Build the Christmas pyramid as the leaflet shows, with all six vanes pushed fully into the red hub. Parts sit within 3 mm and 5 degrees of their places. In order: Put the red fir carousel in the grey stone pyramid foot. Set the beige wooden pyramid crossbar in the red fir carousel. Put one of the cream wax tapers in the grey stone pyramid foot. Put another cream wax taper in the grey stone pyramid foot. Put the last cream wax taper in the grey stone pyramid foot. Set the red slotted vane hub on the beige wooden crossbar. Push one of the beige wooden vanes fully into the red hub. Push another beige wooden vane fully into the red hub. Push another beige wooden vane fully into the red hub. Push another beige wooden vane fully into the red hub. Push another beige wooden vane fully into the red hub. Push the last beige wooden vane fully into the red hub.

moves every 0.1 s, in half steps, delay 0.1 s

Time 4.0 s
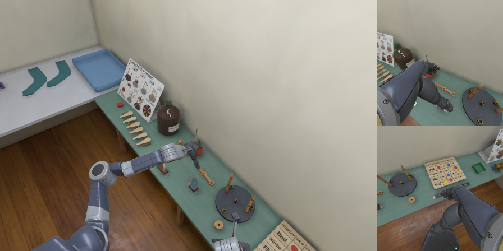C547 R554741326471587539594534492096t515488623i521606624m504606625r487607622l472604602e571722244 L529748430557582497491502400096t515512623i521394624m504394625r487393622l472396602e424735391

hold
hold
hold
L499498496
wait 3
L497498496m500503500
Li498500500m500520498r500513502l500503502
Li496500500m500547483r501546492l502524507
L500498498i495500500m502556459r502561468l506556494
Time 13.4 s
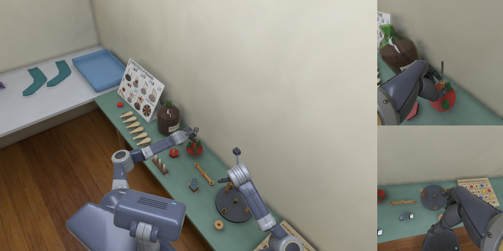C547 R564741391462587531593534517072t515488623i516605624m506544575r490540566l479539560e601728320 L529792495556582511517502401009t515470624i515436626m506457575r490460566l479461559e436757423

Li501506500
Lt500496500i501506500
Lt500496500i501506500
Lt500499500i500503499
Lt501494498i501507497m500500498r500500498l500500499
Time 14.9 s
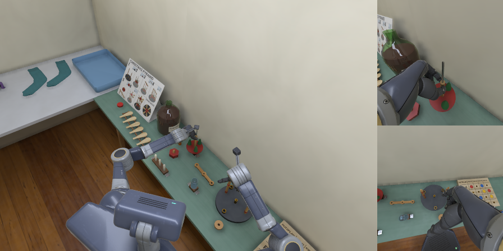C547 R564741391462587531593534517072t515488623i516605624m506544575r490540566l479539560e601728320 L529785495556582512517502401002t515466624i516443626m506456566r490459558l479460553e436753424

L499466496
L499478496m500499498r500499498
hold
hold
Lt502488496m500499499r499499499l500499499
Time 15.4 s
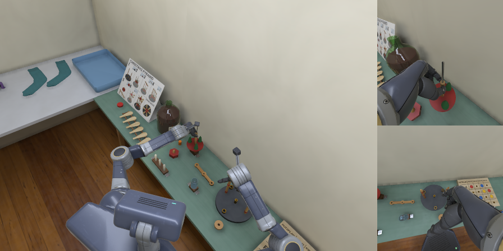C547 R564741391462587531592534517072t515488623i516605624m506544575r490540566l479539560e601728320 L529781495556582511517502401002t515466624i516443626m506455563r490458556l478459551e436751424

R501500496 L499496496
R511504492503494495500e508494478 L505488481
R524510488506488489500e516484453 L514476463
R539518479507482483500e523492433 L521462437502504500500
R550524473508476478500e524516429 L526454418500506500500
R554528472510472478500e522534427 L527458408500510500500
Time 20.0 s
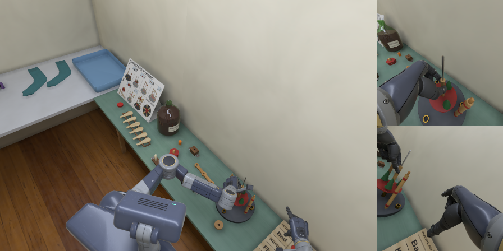C547 R632776364507582557509443581072t515488623i516605624m506544575r490540566l479539560e587780256 L585784408557581513517504402003t517466624i516443626m506455563r490457556l478458550e492746411

L498520498
L496514499t499488496
hold
hold
hold
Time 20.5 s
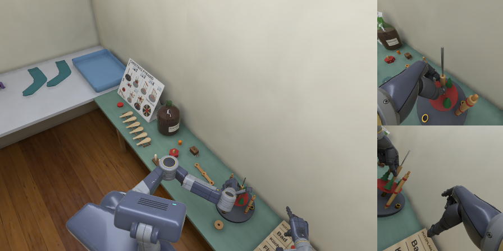C547 R632776364507582557509443581072t515488623i516605624m506544575r490540566l479539560e587780256 L585787408557581513517504402003t516466624i516443626m506455563r490457556l478458550e492747410

L498498498501498504500
L498498498501498508500
L498506498
L498514500
L496518501
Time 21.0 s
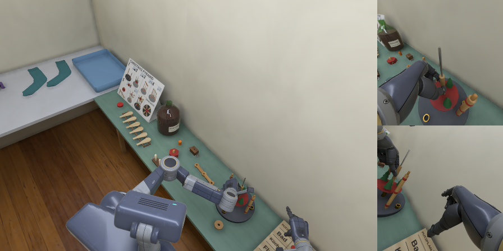C547 R632776364507582557509443581072t515488623i516605624m506544575r490540566l479539560e587780256 L585787407554583514518505402003t516466624i516443626m506455563r490457556l478458550e494747409

L498518500
L498516500
L498516498
L496516499
L496516499e504502497
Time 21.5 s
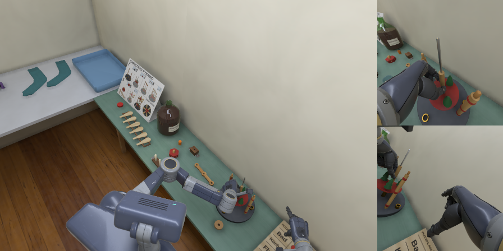C547 R632776364507582557509443581072t515488623i516605624m506544575r490540566l479539560e587780256 L585791407554583514518505402003t516466624i516443626m506455563r490457556l478458550e493750409

L498516500
L498514500
L498510498
hold
hold
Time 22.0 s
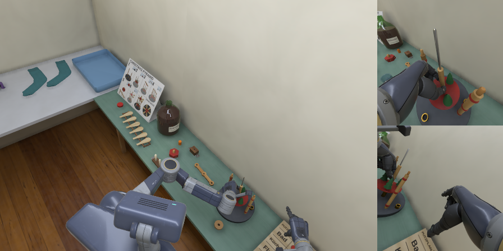C547 R632776364507582557509443581072t515488623i516605624m506544575r490540566l479539560e587780256 L585794408554583514518505402003t516466624i516443626m506455563r490457556l478458550e494750409

hold
L500504500499498504500
L500502500499494508500
L500504498501494508500
L500508498501494506500
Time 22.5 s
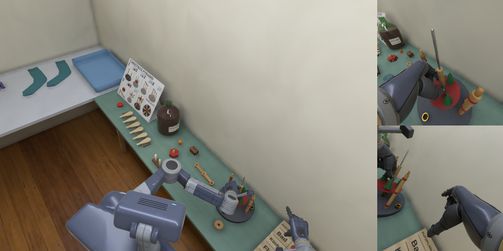C547 R632776364507582557509443581072t515488623i516605624m506544575r490540566l479539560e587780256 L585794408551585516521506402002t516466624i516443626m506455563r490457556l478458550e496749407

L498514498
L498520498
L498522500
L498520500
L496520501
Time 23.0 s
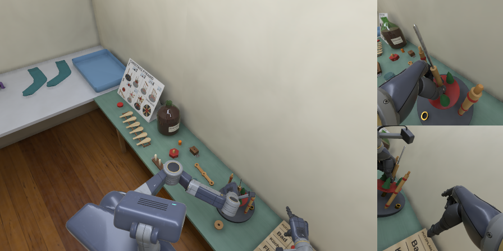C547 R632776364507582557509443581072t515488623i516605624m506544575r490540566l479539560e587780256 L586796407550585517522507403001t516465624i517444625m506455563r490458555l478458550e497751406

L496524501
L498526502
L498530502
L498532502
L500534502
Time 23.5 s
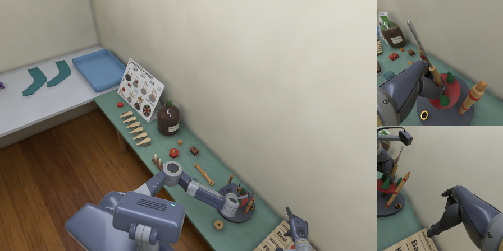C547 R631776363507582557509442581072t515488623i516605624m506544575r490540566l479539560e587780256 L585798407550585517522507403000t519465624i517446625m506454563r490458554l478458550e497752406

L500534502
L500532502499500504500
Le503504495
Li501507498
hold
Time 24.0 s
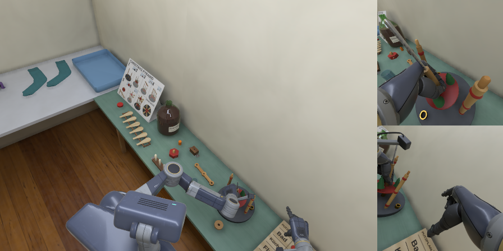C547 R632776364507582557509443581072t515488623i516605624m506544575r490540566l479539560e587780256 L586801407548586517522506403000t519461623i517450624m506454563r490458554l478458550e497752406

Lr500499501l500500501
L498504500t497498499i500501499m500501503r500501502l501501502
L496498501t497506501i499490501r500501505l501501503
Lt497512501i498484501m500502510r500502509l501502507
Lt497513502i498484502m501501506r500501508l501502505
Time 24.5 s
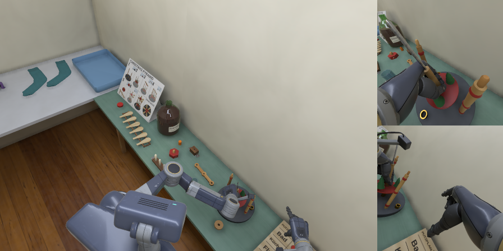C547 R632776364507582557509443581072t515488623i516605624m506544575r490540566l479539560e587780256 L586801407548586516522506403001t517465623i517442625m506456566r490460558l478459554e497752406

Lt497512501i498490501m501500506r500500508l500501503
L496500503t497508501m501500505r500499507l500500502
L492490501t497505500m501500506r499499507l500500502
L486480500t497503500m500500507r499498506l501500503
L483472497501500496500t496501500i500501500m500500507r499497505
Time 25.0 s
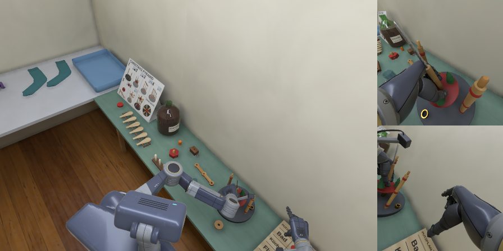C547 R632776364507582557509443581072t515488623i516605624m506544575r490540566l479539560e587780256 L585799407548586516522506403019t516478625i515432626m506457574r490461567l479461559e496752406

L481466493503498493500t496499500r500498502
L483462493504498487500t497498500r500500499e488488512
L484464493503498481500t500497500m500500498r500500498e488488512
L487466494502496479500t502497500m500500497r500500498
L487466494505496481500m500500496r500500498
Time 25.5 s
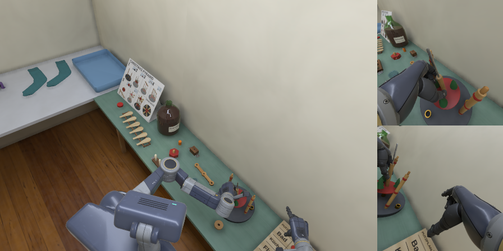C547 R632776364507582557509443581072t515488623i516605624m506544575r490540566l479539560e587780256 L581789405559578520525505403016t513476625i515433626m506456577r490460568l479460560e492749410

L487470496503496483500t502498500
L489476496502498487500
L493488497501500494500
hold
hold
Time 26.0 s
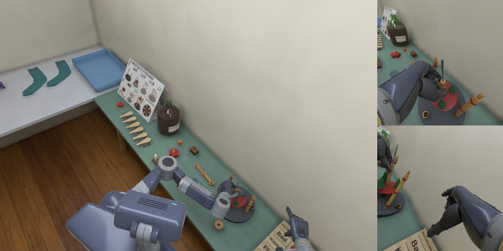C547 R632776364507582557509443581072t515488623i516605624m506544575r490540566l479539560e587780256 L580784405566572522527505404014t515474625i515433626m506456575r490460567l479460560e491749411

hold
hold
hold
L498500498
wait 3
L500498500t500494500i500506500
hold
Lt500494500i500506500
L498498498t500494500i501506500
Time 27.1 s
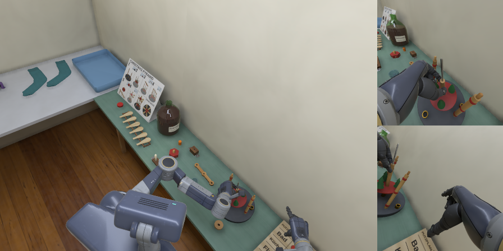C547 R632776364507582557509443581072t515488623i516605624m506544575r490540566l479539560e587780256 L580784405566572522527505404006t515468625i515439626m506456574r490460567l479460560e491749411

Lt500495500i501506500
Lt500498499i500504499
Lt501494498i501506498m500500499r500500499l500500499
L498498500t501489496i502510496m500500497r500500497l500500497
L505496505497498505500t501485495i502513495
